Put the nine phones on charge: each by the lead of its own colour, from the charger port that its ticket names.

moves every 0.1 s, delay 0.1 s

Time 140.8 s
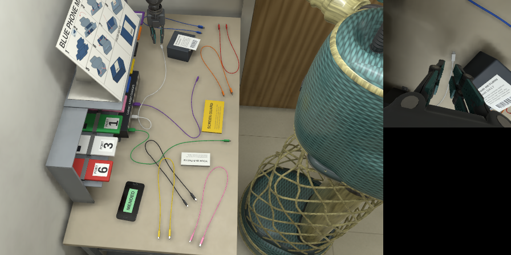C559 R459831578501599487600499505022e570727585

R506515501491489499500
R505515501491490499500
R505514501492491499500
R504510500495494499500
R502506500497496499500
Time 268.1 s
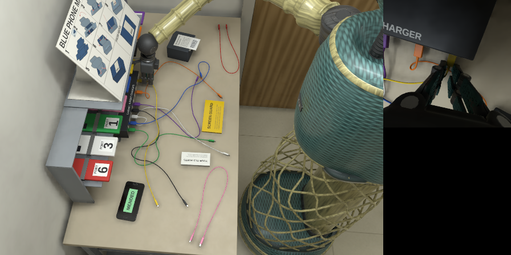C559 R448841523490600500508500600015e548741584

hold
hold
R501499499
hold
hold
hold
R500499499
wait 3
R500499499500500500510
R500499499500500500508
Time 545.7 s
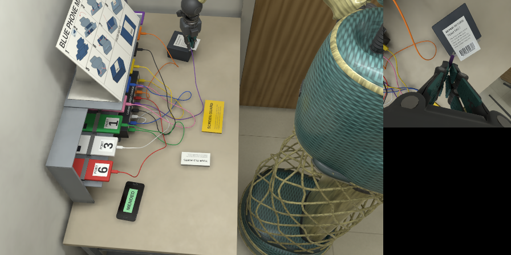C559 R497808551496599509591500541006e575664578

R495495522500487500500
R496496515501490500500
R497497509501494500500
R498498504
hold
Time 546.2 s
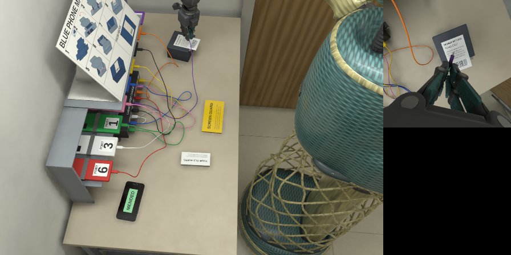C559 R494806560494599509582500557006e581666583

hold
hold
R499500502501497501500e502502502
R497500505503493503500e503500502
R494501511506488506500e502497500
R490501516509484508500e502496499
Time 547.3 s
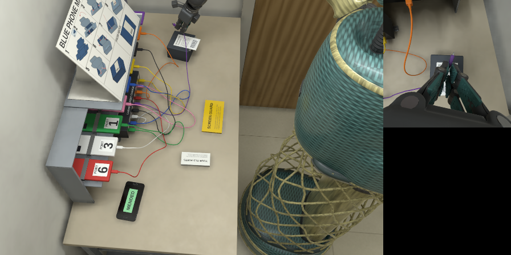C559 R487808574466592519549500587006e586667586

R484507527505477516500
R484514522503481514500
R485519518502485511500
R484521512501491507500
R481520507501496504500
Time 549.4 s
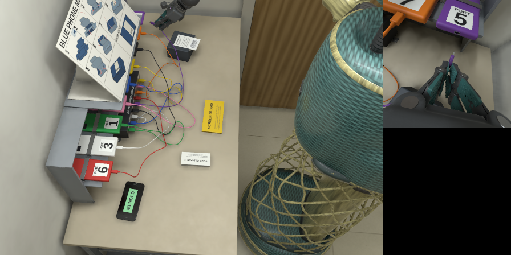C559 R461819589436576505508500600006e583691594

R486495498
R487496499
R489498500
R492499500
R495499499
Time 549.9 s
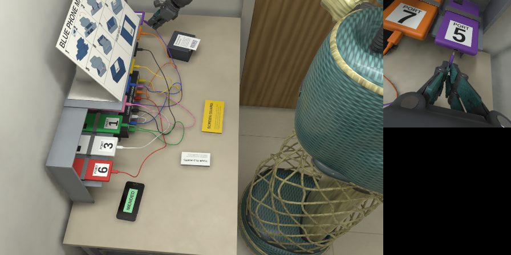C559 R454817588436577505508500600006e576687589

hold
hold
hold
hold
hold
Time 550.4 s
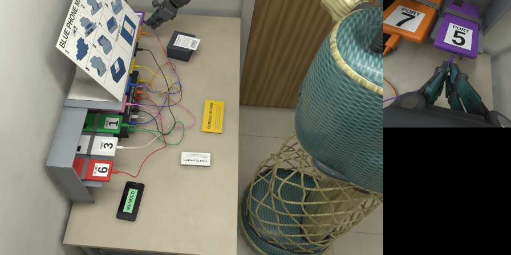C559 R452817588436576505508500600006e574687588

R500499500
R500497500
R500496500
R500495499
R500495499
R500494499
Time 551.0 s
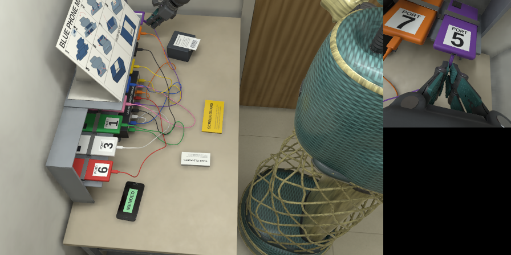C559 R452816589436577505508500600006e574686588

R499493499
R499492499
R499490499
R498490499
R498492499
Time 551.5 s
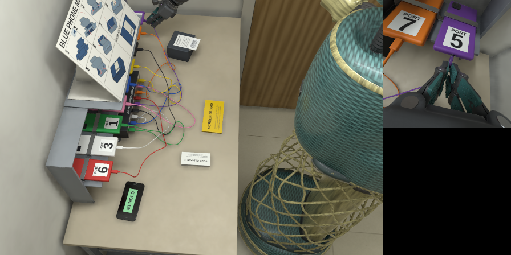C559 R453814589437578505508500600006e572682585

R498493499500500502500
hold
hold
R500497499
R502498499
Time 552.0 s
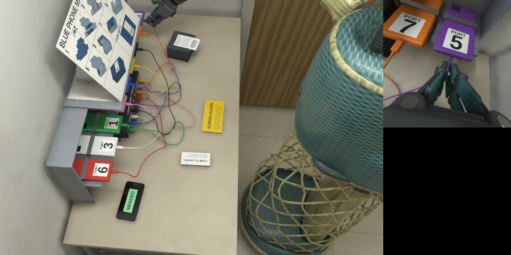C559 R452814589437578505508500600006e572681584

R508499499
R514500498
R518500496496500501500
R517500494491500501500
R513499491485499501500
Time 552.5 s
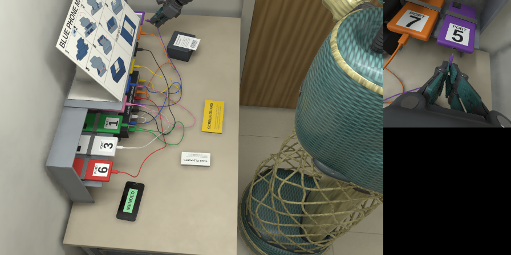C559 R458813588435576502508504600006e580684590

R508498488479499502500e492485490
R506497486476500502500e488488489
R506497486475500502500e490494492
R507497487475499502500e493502497
R506498487474499502500e496511502
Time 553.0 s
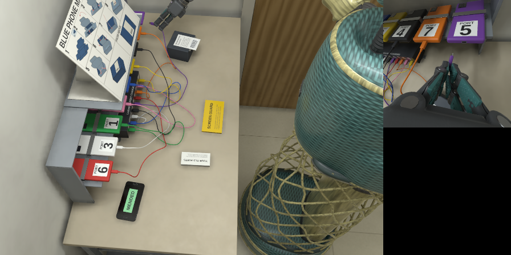C559 R463812581433568472507544590006e578680588

R505498489474500502500e500517506
R503498491474500502500e502523509
R501498494474499502500e500528509
R499498497474499503500e498532508
R498499499474500503500
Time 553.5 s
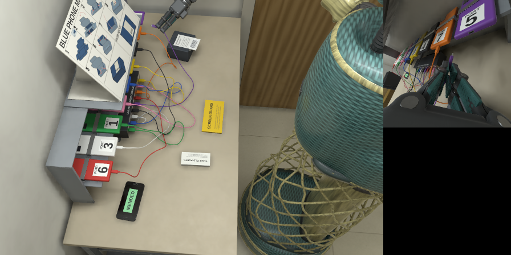C559 R465811576431545443505581558006e577689591

R497500499474500503500e500539508
R497500500474500503500
R497499500475501503500
R497499500478501502500
R498500500482500502500
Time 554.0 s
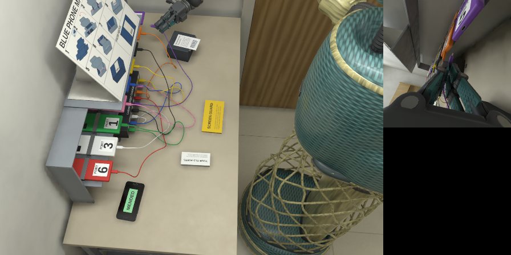C559 R463811576430511429501599514006e576709594

R499499499489500502500
R499500499495500501500
hold
hold
R500499499
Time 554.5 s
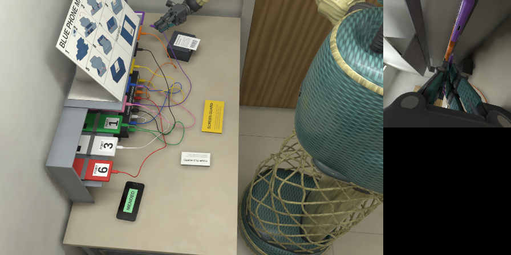C559 R463811577430499428500600500006e574717594

hold
hold
hold
R499499502
R498499505500499500500
R496498511500497500500
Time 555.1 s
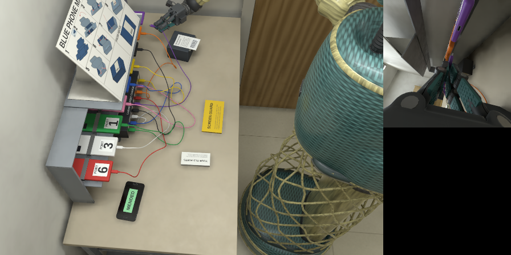C559 R462811577430500428500600500006e574717594

R494498516500496500500e493510496
R493498518500495500500e492513495
R494497518500495500500
R494498514
R492497509500498500500
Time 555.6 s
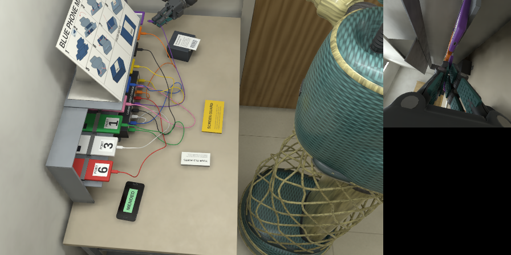C559 R460810586436500423500600500006e570723591

R494499503
R496499501
R498499500
hold
hold
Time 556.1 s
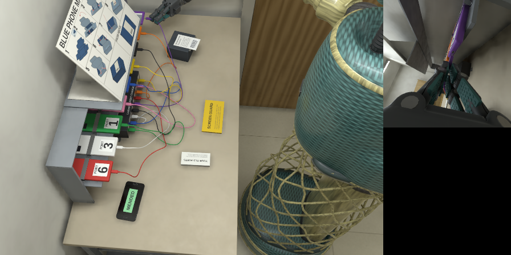C559 R457810588438500422500600500006e567725589

R499500499
R496499500
R494499500
R493499499
R493499499
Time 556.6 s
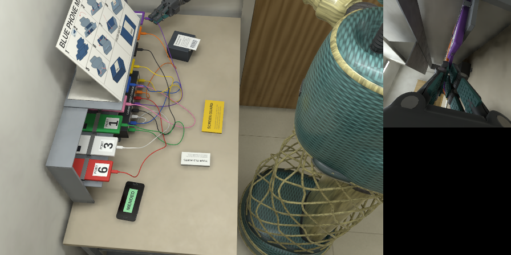C559 R456810589438500422500600500006e566726588

R493499499
R494499500
R494499500
R494499500
R494499500
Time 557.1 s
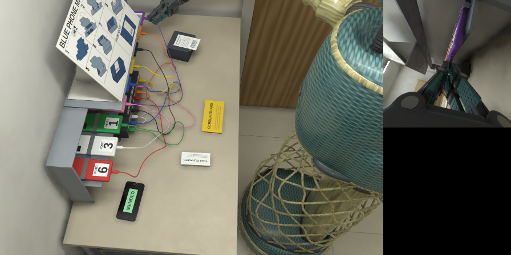C559 R454810589438500421500600500006e565728587

hold
R493499499
R492499499
hold
hold
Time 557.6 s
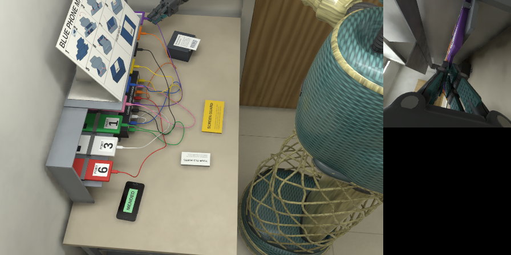C559 R454810589439500421500600500006e564728587

R492499499
hold
R492499499
hold
hold
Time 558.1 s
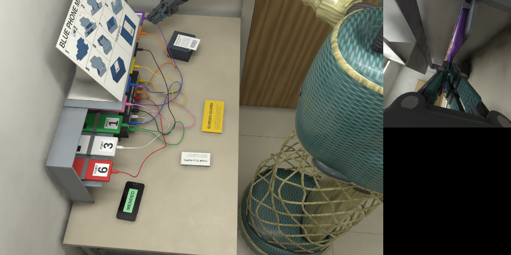C559 R454810589439500421500600500006e564728587

hold
hold
R499500498500501500500
R499499497
hold
R499499497
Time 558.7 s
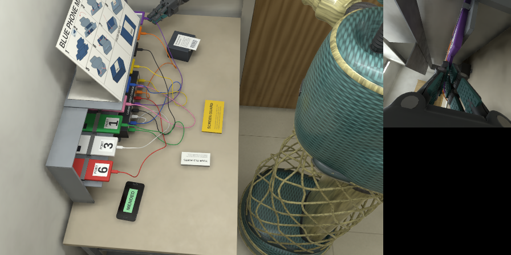C559 R454810589438500422500600500006e565727588

hold
R500499498
R499499497
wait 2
R500499499500500500500
hold
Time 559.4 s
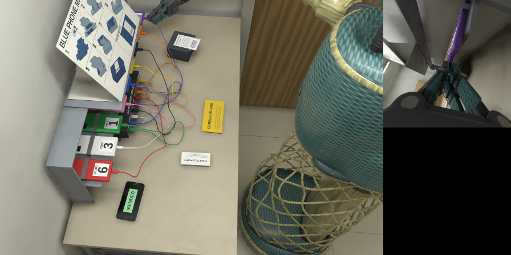C559 R454810589438500422500600500006e565727588

hold
hold
R500499499500500500522
hold
hold
hold
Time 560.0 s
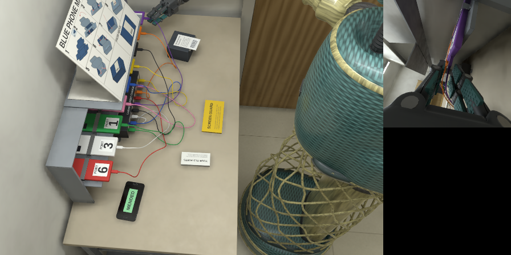C559 R454809589438500422500600500029e565727588

R501500499
hold
R502499498
R506499498500501500500
R509499499501503500500
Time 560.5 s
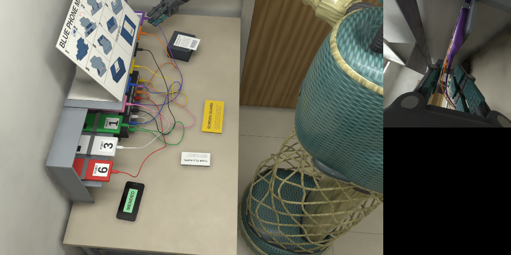C559 R455810589438500422500600500028e565726588

R511499500504503500500
R512498501506503500500
R511499501509503499500
R509499500512503499500
R507498501514502499500
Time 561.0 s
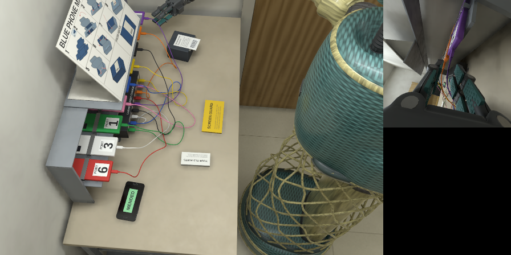C559 R460810589433506426501600508028e571718592

R506499502515502499500e511475504
R505499501515502499500
R506498502515502499500
R507496503516501499500
R508494504517501498500
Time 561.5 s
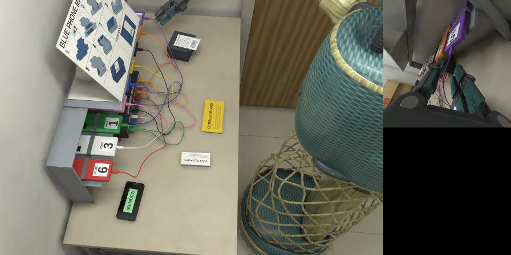C559 R464809590430526434503594534028e576704593

R509492505518501498500
R511491506519500498500e512467498
R514490507519500498500
R517488507519500498538
R524486505519500497500
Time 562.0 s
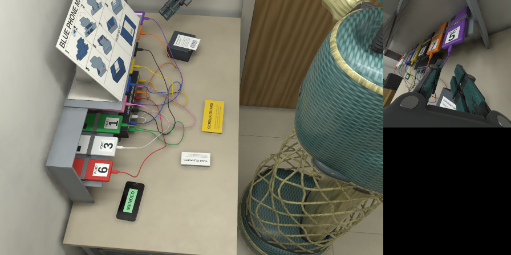C559 R470805594430549447505577564028e583686593

R531483502518500497500e529461498
R541481498517500498500
R546481497515500498500
R543482496513500498500e542469499
R535486496511499498500
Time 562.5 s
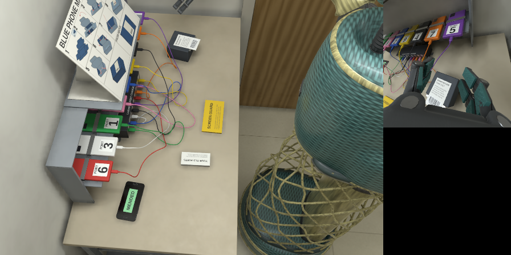C559 R488796595432565467508552585066e601666592

R524491496507499499500
R513494497504500499500
R505498499
R501499500
hold
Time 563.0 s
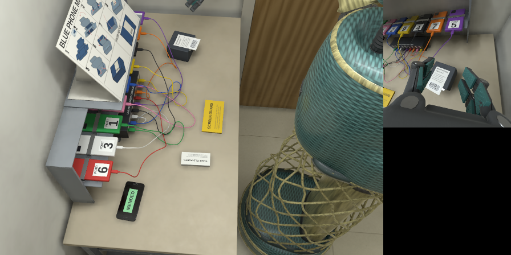C559 R500792594433570475509541591066e614658592

hold
hold
hold
R499500499
hold
R499499499
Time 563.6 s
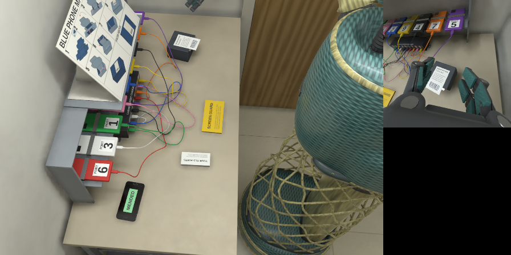C559 R500792594433570475509541591066e613658592

hold
hold
hold
hold
hold
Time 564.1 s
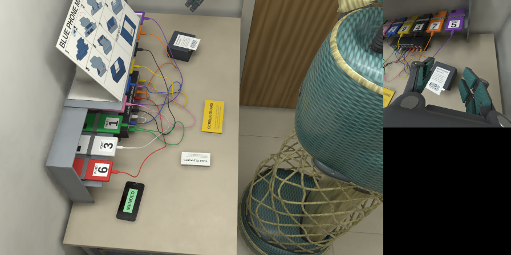C559 R500792594433570475509541591066e613658592

hold
hold
hold
hold
hold
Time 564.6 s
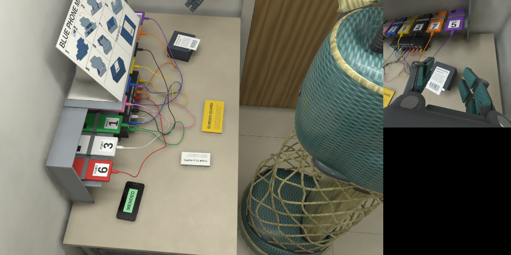C559 R500792594433570475509541591066e613658592

done
